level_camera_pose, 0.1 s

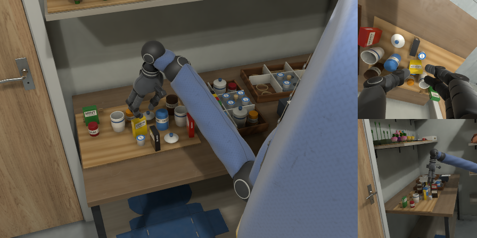R -140 844 1111, -18 97 17, -79 -4 -61, 34, tips 0 -29 176, 15 28 178, -15 28 178. Base. Camera 1021, -1 63 78, 100 2 0
R465711528482597517421496439034t500500500i500500500m500500500 B500500500

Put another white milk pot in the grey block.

R460717526483598513423495437035
